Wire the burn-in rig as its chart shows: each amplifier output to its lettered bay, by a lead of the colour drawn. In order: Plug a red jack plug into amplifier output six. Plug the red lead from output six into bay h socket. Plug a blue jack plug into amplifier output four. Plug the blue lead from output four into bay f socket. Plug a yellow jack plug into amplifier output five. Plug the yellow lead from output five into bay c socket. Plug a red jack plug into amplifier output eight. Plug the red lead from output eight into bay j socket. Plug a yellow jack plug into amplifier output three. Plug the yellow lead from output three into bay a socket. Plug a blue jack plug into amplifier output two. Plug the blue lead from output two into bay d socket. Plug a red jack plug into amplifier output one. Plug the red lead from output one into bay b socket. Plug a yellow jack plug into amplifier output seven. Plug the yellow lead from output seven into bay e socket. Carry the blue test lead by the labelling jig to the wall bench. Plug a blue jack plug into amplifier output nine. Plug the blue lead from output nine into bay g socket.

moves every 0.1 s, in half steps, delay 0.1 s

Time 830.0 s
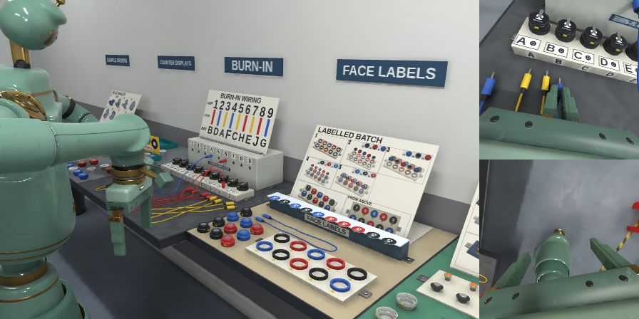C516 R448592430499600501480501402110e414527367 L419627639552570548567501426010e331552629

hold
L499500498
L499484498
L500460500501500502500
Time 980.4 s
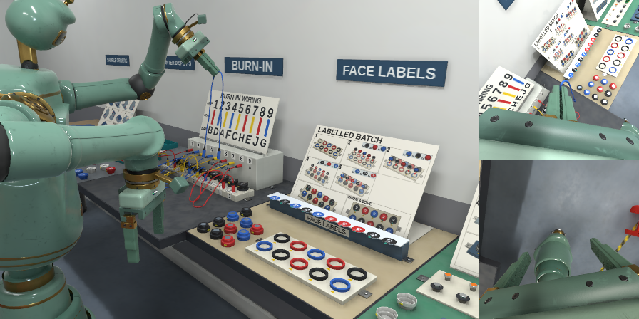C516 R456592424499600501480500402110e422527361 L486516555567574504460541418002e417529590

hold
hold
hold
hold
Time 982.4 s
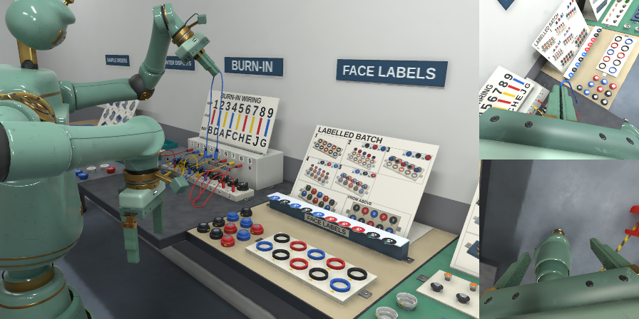C516 R456592424499600501480500402110e422527361 L486516555567574504460541418002e417529590

hold
hold
hold
hold
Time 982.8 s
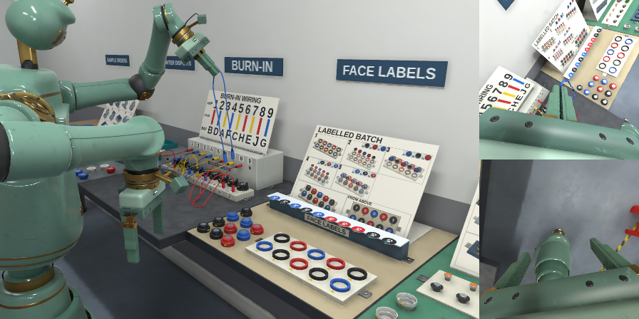C516 R456592424499600501480500402110e422527361 L486516555567574504460541418002e417529590

hold
hold
hold
hold
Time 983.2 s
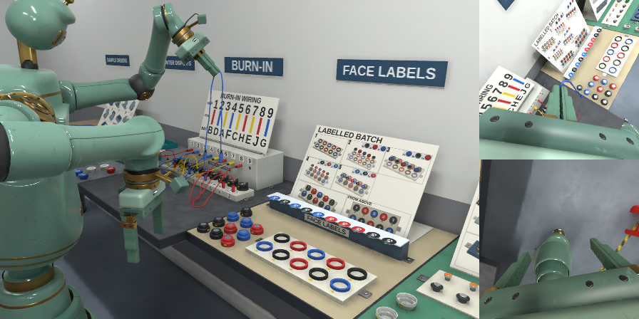C516 R456592424499600501480500402110e422527361 L486516555567574504460541418002e417529590

hold
hold
hold
hold
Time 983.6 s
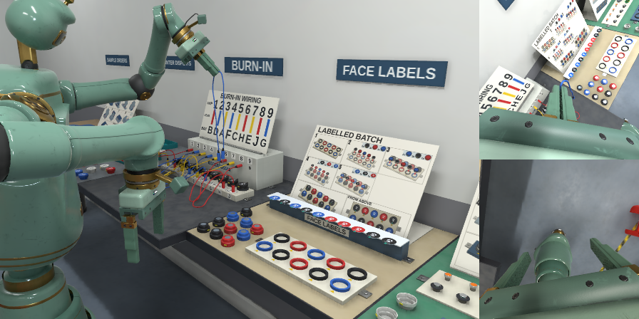C516 R456592424499600501480500402110e422527361 L486516555567574504460541418002e417529590

hold
hold
hold
hold
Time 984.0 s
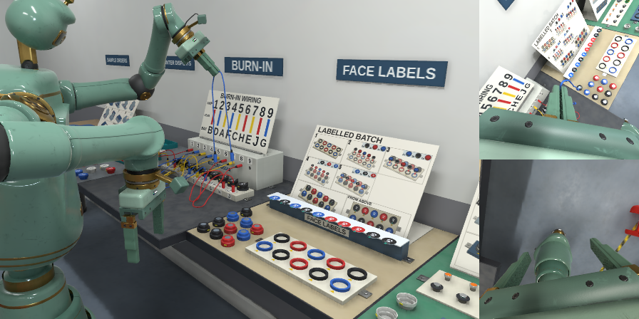C516 R456592424499600501480500402110e422527361 L486516555567574504460541418002e417529590

hold
hold
hold
hold
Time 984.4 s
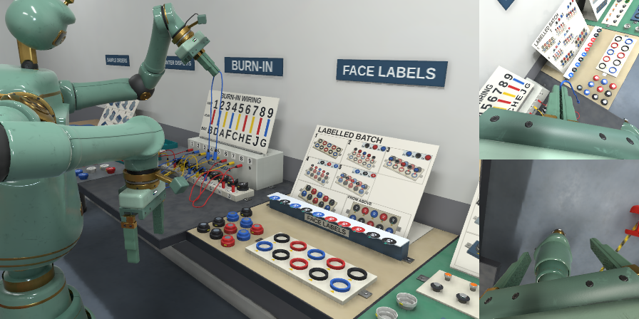C516 R456592424499600501480500402110e422527361 L486516555567574504460541418002e417529590

hold
hold
hold
hold
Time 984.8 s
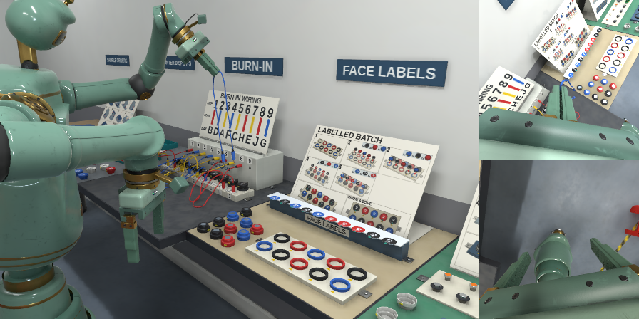C516 R456592424499600501480500402110e422527361 L486516555567574504460541418002e417529590

hold
hold
hold
hold
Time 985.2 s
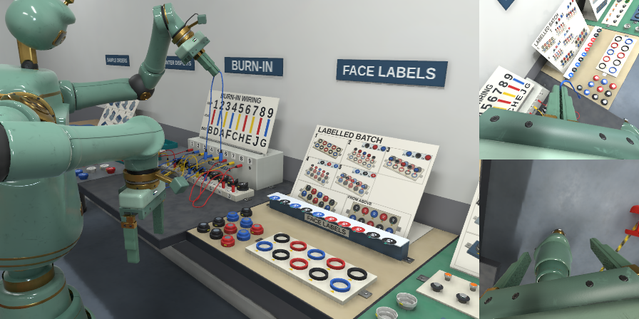C516 R456592424499600501480500402110e422527361 L486516555567574504460541418002e417529590

hold
hold
hold
hold
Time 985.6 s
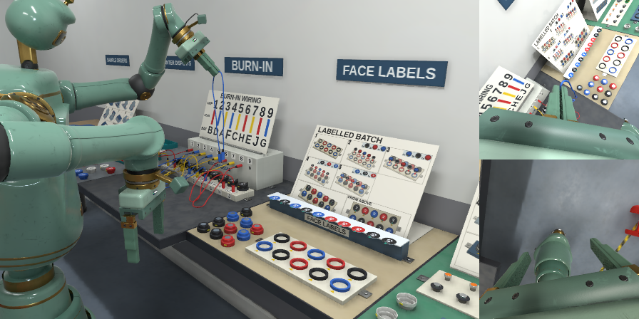C516 R456592424499600501480500402110e422527361 L486516555567574504460541418002e417529590

hold
hold
hold
hold
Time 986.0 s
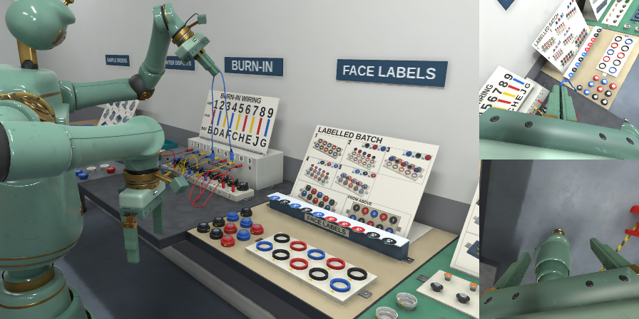C516 R456592424499600501480500402110e422527361 L486516555567574504460541418002e417529590

hold
hold
hold
hold
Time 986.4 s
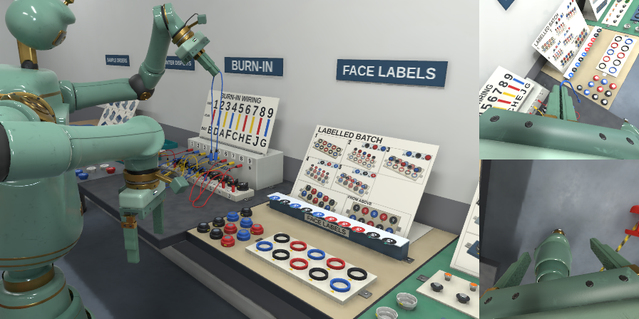C516 R456592424499600501480500402110e422527361 L486516555567574504460541418002e417529590

hold
hold
hold
hold
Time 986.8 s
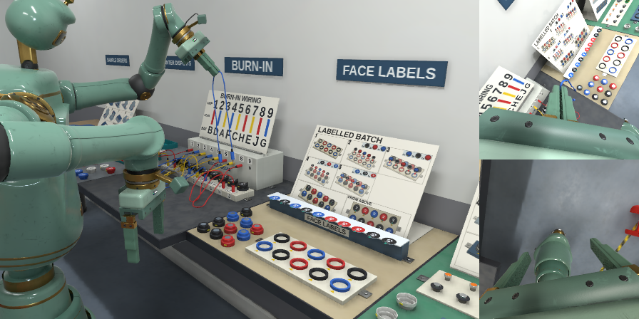C516 R456592424499600501480500402110e422527361 L486516555567574504460541418002e417529590

hold
hold
hold
hold
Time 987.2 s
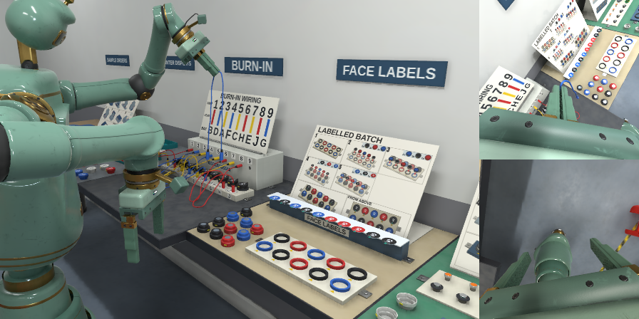C516 R456592424499600501480500402110e422527361 L486516555567574504460541418002e417529590

hold
hold
hold
L499522498500500506500
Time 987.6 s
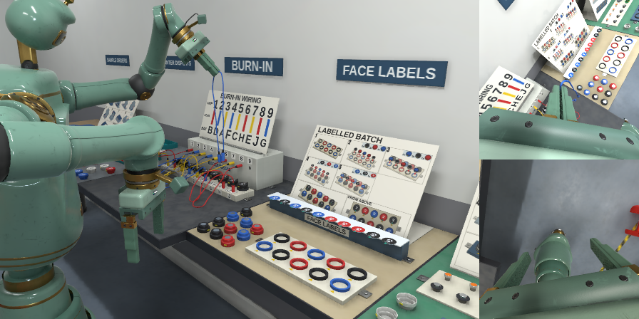C516 R456592424499600501480500402110e422527361 L486516555567574504460541418002e417529590

L497550497500500513500
L497584497498500523500
L495610497496500532500e498540501
L491622492496500535500e500548497
